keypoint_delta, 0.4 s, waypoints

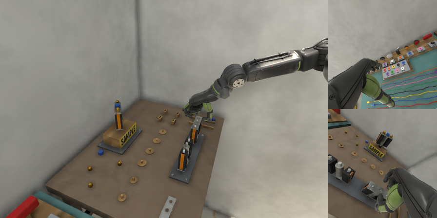R 144 425 618, 1 100 -3, -93 2 37, 23, tips 16 20 107, 17 73 107, 6 44 74, -10 40 66, -22 39 59. L -135 165 -164, 0 100 0, 99 0 -14, 96, tips 15 12 123, 21 -106 124, 4 -106 125, -13 -107 122, -28 -104 102. Base. Camera 547, 2 52 85, 100 -3 0

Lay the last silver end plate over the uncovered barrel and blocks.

R445497364503500501495499505t500499500i500500500m500500500r500500500l500500500 L500500499 B500500500
